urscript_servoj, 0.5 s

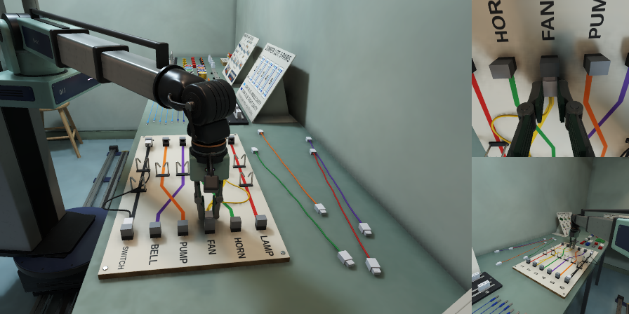R joints 40 87 196 196 0 -87 -142, 698 -547 41, -1 1 -100, -98 -20 0, 16. Torso joints 606. Camera 760 -1054 415, -2 90 -44, 100 4 4
servoj([0.7023, 1.5143, 0.196, 0.196, 0.0035, -1.5260, -2.4720])
rq_move(213)
set_torso([0.606])

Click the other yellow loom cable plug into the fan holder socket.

servoj([0.7110, 1.5141, 0.201, 0.201, -0.0004, -1.5179, -2.4807])
rq_move(255)
